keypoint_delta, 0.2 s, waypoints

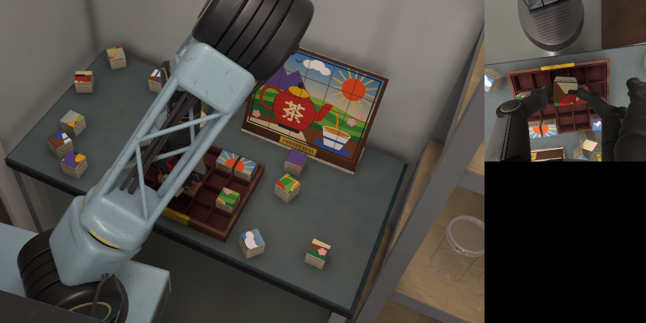R -86 1111 806, -9 99 -10, -82 -1 57, 40, tips 0 -33 176, 30 113 166, 0 31 178, -30 114 165. Base. Camera 1242, 5 79 61, 100 -6 0

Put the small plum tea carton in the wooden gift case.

R504508489497500510514501480t500502499i500500500m500496499r500500500 B500500500
